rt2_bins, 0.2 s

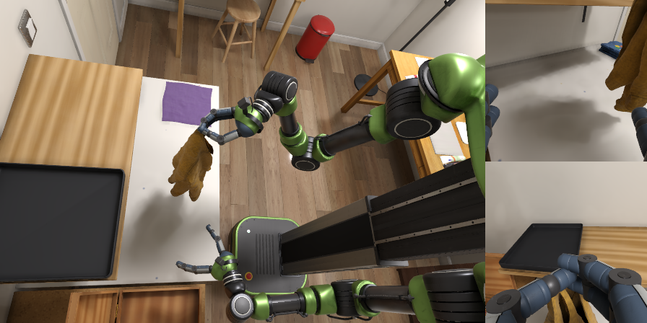R 590 -172 1400, 92 24 -31, 26 -97 0, 0, tips 0 1 140, 12 1 143, -12 4 146. L 556 73 1062, 77 -54 -34, -57 -82 0, 126, tips 0 75 145, 12 -74 147, -12 -74 147. Base. Camera 649 195 2041, -23 -40 -89, -97 -1 25

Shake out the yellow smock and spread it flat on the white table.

0 128 128 128 128 128 128 255 128 128 128 128 128 128 128 128 128 128 128 128 128 128 128 0 128 128 128 128 128 128 128 128 128 128 128 128
